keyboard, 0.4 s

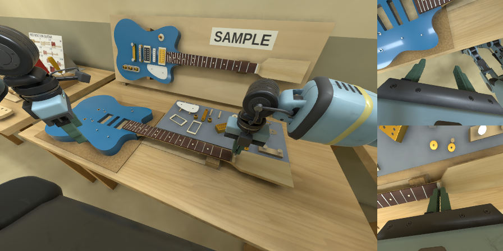R 167 369 250, 0 100 0, 93 0 -36, 5. L -324 272 251, -1 100 0, 62 0 -78, 70. Base. Head 15 45. Camera 1303, 0 71 71, 100 0 0

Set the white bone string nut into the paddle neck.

R> a9 f3 s4 x5 L> x1
